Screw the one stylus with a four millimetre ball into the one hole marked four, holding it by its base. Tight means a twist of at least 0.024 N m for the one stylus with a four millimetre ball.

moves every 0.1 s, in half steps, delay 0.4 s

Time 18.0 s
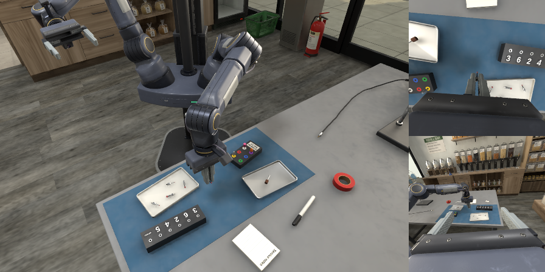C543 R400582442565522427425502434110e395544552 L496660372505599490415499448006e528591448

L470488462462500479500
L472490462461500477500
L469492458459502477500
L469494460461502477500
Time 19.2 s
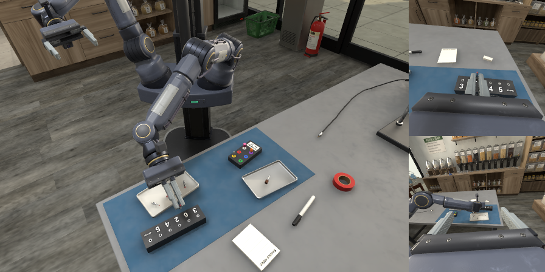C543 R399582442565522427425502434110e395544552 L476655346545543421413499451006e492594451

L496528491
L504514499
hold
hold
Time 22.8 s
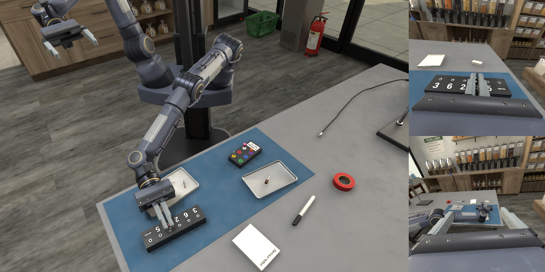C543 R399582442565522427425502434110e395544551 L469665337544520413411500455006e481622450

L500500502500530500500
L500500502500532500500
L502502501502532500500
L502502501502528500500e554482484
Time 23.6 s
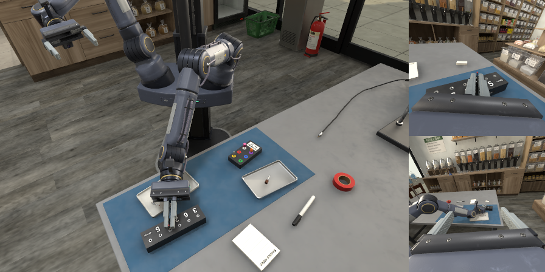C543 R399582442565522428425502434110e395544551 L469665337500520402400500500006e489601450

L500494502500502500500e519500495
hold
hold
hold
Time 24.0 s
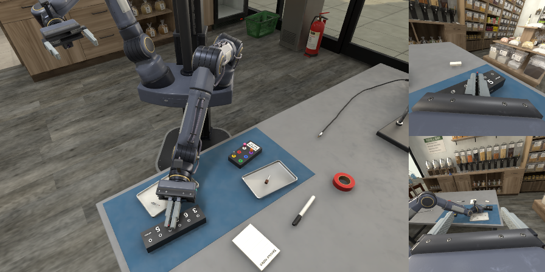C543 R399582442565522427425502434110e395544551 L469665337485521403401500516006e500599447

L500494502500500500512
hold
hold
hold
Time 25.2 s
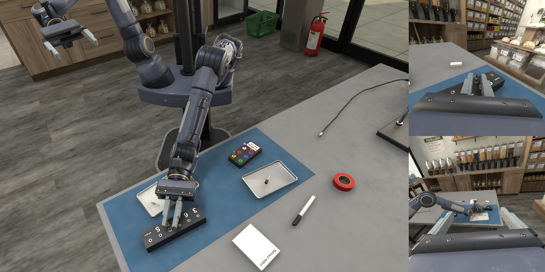C543 R399582442565522427425502434110e395544552 L469664338489521403401500511018e502598447

L502498500528468505500
L502500500526468506500
L504502501529470507500
L504502501529476509500
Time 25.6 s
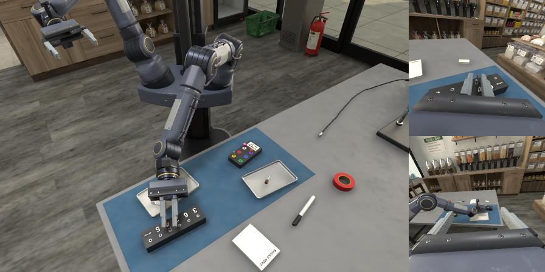C543 R399582442565522427425502434110e395544552 L469663337511530405401500488018e494599449

L504502501525484508500
L505502503518494506500
L505500503512498505500
hold
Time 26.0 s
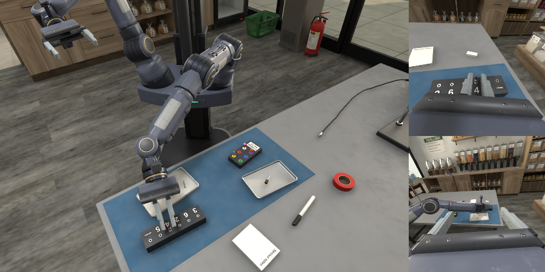C543 R399582442565522427425502434110e395544552 L469663336529550419406500466018e491607448

L500500502
hold
hold
hold
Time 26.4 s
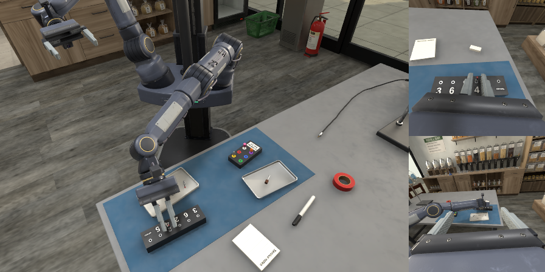C543 R399582442565522427425502434110e395544552 L470664336531562427408500461018e490615447

hold
L502498501500502500500
hold
L505500503
hold
L502498501500500500493
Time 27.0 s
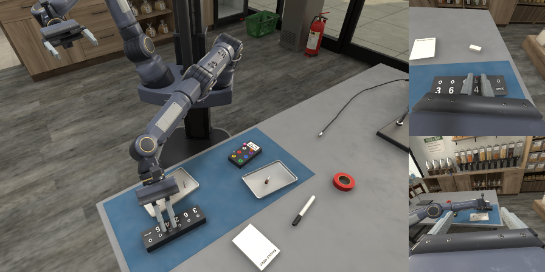C543 R399582442565522427425502434110e395544552 L470664336531561427408500461018e489616447

hold
L501498504500500500493
L503498503
hold
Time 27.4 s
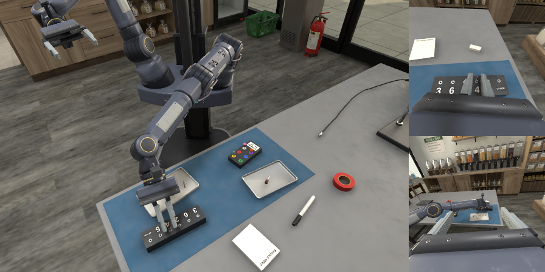C543 R399582442565522427425502434110e395544552 L470664336530561427408500462018e490615447

L502500501500500500496
hold
L503500503500500500497
hold
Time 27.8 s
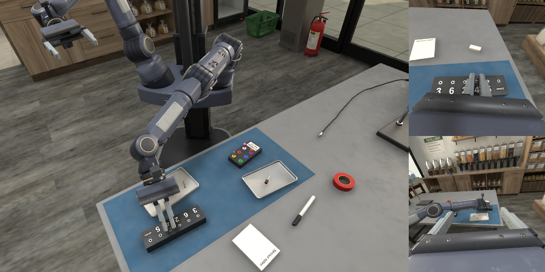C543 R399582442565522427425502434110e395544552 L470664336530561427408500462011e490615447

hold
hold
hold
L502498501500516500500
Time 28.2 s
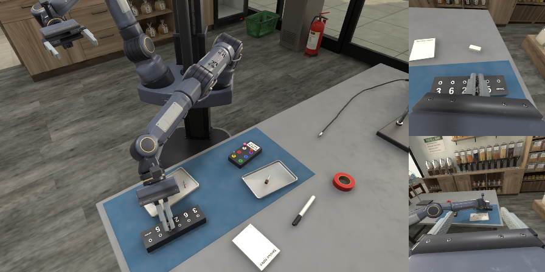C543 R399582442565522427425502434110e395544552 L470664336530561427408500462005e490615447

L500498500500534500500
L500498500500550502500
L500500502500562500500
L499500502502566500500
L499502504502562500500
L497502505500556500500e601542484
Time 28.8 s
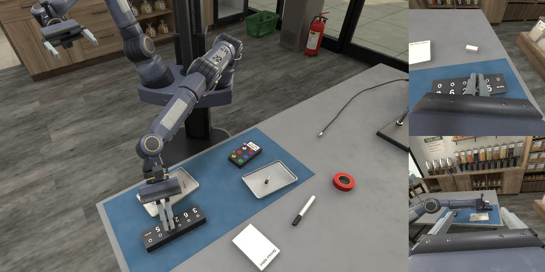C543 R399582442565522428425502433110e395544552 L470664336521561424403500474005e496607446

L499500504500552498500
L499500502500550498500
L499498502500548500500
L499498502500548500500
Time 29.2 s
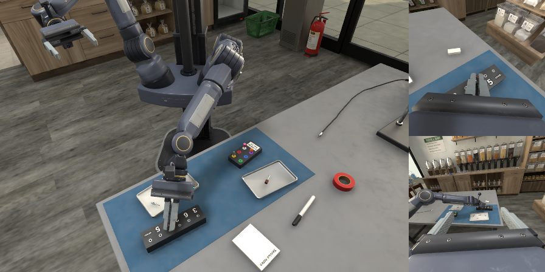C543 R399582442565522428425502434110e395544551 L469664336483562423402499521005e517600444

R500498502 L499498502498548500500
L500498502498542500500
L501498504498532500500
L501498504498518500500
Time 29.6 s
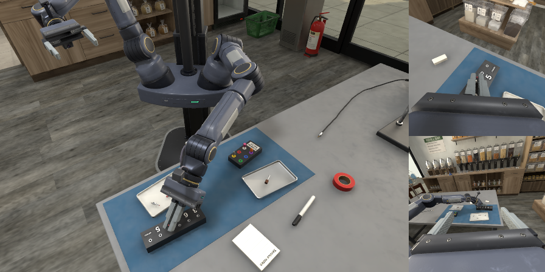C543 R400582442565522428425502434110e395544552 L468664336456562435417500556006e533615442

hold
hold
L503500503500500498510
L503498503500500498509
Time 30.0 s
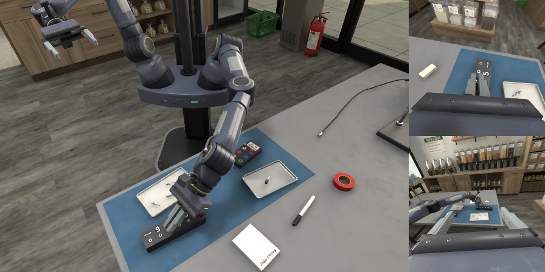C543 R399582442565522427425502434110e395544552 L468664337438562452439500579006e526626441

hold
L502498501
hold
L500496500500488500500
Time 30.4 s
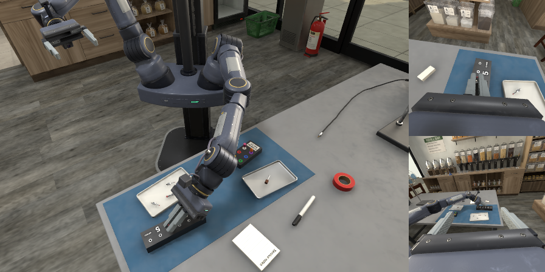C543 R399582442565522428425502434110e395544552 L468664337436561453441500581006e523626441

L502496500500470500500
L504498501500462500500
L503498503498458500500
L500498502498454500500e505446503
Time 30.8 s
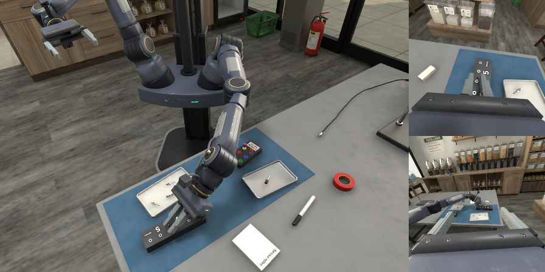C543 R399582442565522427425502434110e395544551 L468664337437562453441500581015e523626441

L500500502500454502500
L502500501500454502500
L504498501500452502500
L504496501500450502500
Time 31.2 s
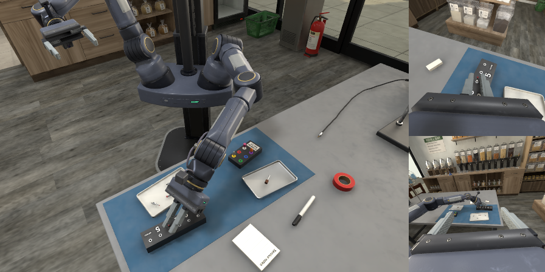C543 R400582442565522427425502434110e395544551 L468664336451562438422501562015e533619442

L506498500500446500500
L506498500500432500500
L504496501500426502500
L503496503500436502500
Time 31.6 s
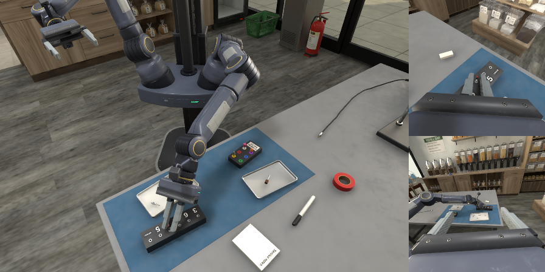C543 R399582442565522427425502434110e395544551 L469665336475561425405500532015e525606443

L503500505500450500494
L504502507500470500500
hold
hold
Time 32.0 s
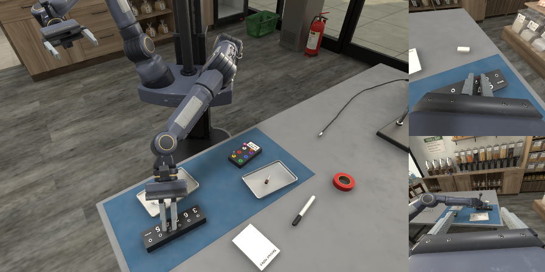C543 R399582442565522427425502434110e395544551 L470664336512561422401500485015e505606444

L503502503
L503502503502498500497
hold
L503500503500500500500
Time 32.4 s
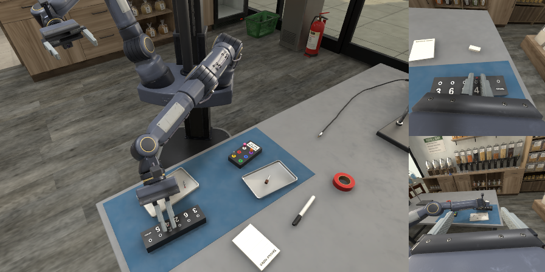C543 R399582442565522427425502434110e395544551 L470664336530561427407500462015e493616446

hold
L502500501500514500497
L500500502500532500500
L500500500500550502500
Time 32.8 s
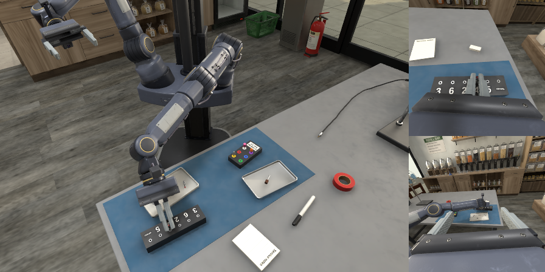C543 R399582442565522427425502434110e395544552 L470664336531561427408500462006e491617446

L500500500502566500500
L499502502502572500500
L499502504500562500500
L499502504500554498500
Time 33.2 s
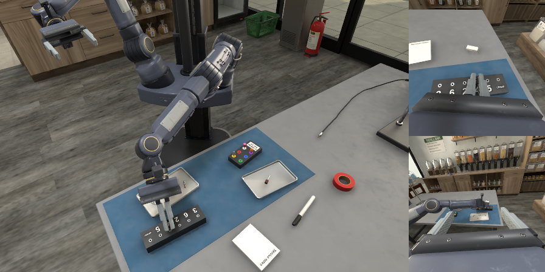C543 R399582442565522428425502433110e395544551 L470664336522561424404500473005e499610445

L499500504501550498500
L499500504500548500500
L499500504500548500500
L499498502500546498500
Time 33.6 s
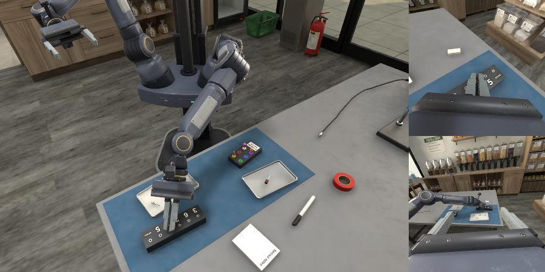C543 R399582442565522427425502434110e395544551 L469664336483561423402499521005e521603443

L501498504498544499500
L500498502498542500500
L500498502500538500510
L501500504498524500509
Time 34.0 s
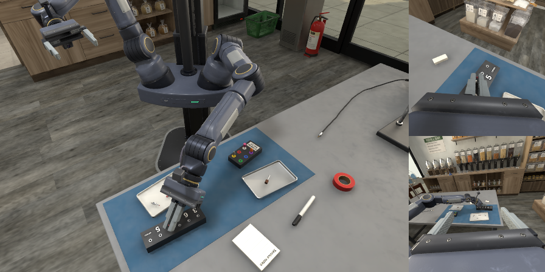C543 R399582442565522428425502434110e395544551 L468664336457562434416500555006e533616442

hold
hold
L500496500500498500500
L502496500500484500500
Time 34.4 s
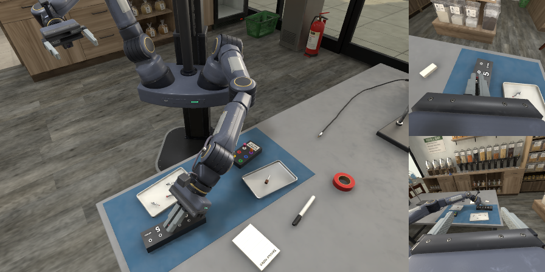C543 R399582442565522427425502434110e395544552 L468664337438562452438500579006e525626441

L502496500500468500500
L504498501500460500500
L500498502500458500500
L502500501500454500500
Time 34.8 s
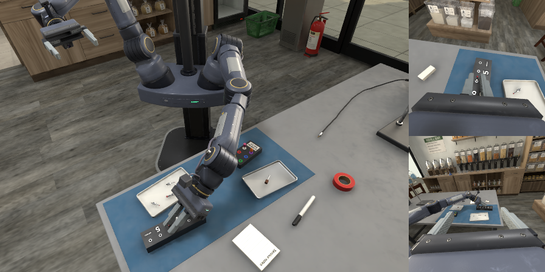C543 R400582442565522428425502434110e395544552 L468664337437562453440500580015e523626441

L502498501500452500500
L503498503500454502500
L502498501500452502500
L504498501500450500500
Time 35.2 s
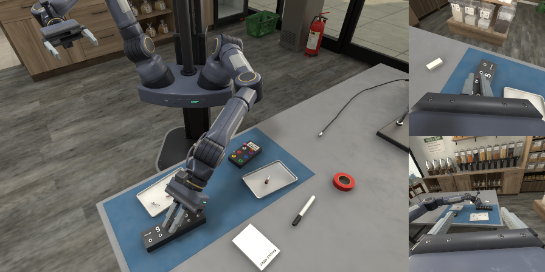C543 R399582442565522427425502434110e395544551 L468664336452562438421500561015e534620442

L506498500500442500500
L506498500500430500500
L504498501500428500500
L503496503498438500500
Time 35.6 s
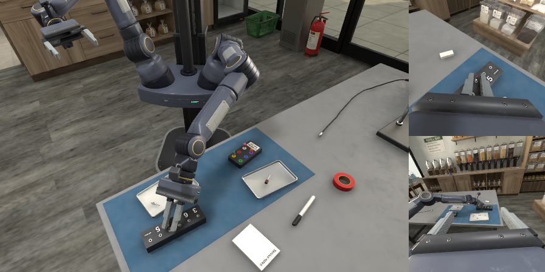C543 R400582442565522427425502434110e395544551 L469665336476562425405500530015e525605443

L503500505500452500494
L506502507500474502500
L504502507500490502500
hold
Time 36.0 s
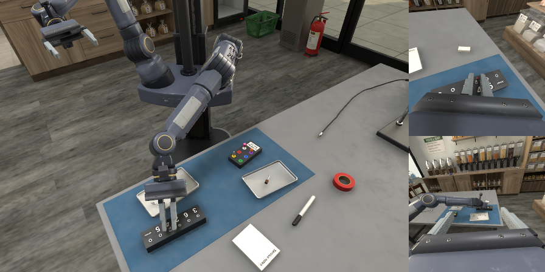C543 R399582442565522427425502434110e395544551 L470664336513561422401500484015e504607444

L501502504
L503502503500500500497
hold
hold
